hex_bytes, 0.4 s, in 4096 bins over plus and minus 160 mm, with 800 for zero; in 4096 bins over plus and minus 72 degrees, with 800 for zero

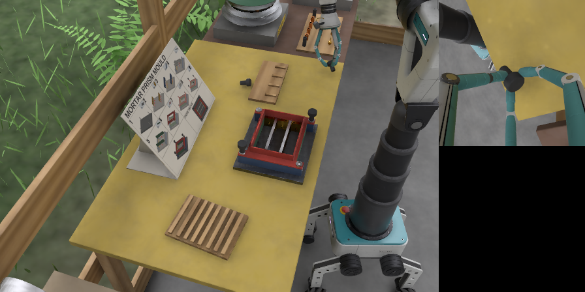R 407 1119 1436, 10 90 -43, -20 44 87, 22, tips 0 -13 197, 18 8 199, -18 8 199. Base. Camera 1166, -3 74 67, 100 4 0

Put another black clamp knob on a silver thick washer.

8267F07F67DA8037FFF4D80080080080080080080D8107F4800800800
